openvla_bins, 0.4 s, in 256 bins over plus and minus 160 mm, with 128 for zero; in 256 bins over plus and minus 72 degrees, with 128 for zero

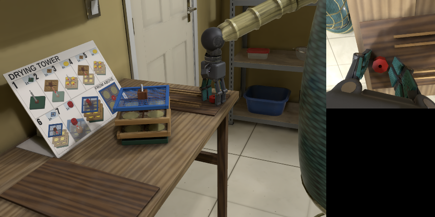R 197 -43 1302, 7 90 43, -65 -29 70, 58. Camera 560, -7 -90 -43

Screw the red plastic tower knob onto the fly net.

128 128 128 128 128 128 42
